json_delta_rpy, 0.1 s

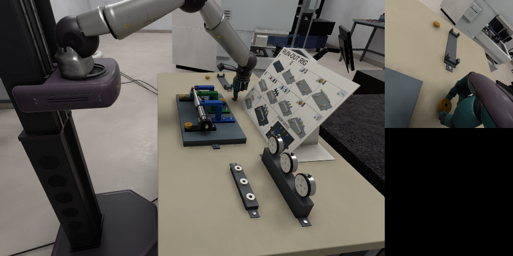R 676 172 877, 0 -1 -100, 34 94 0, 12, tips 15 29 124, 15 67 125, 6 44 66, -9 40 58, -20 38 54. Base. Camera 241 -740 1331, 20 81 -55, 98 -22 4

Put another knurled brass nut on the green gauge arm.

{"arm": {"position": {"x": -0.2, "y": -3.4, "z": 9.8}, "rotation": {"roll": 0.0, "pitch": 0.0, "yaw": 0.8}, "grip": 0.00}}
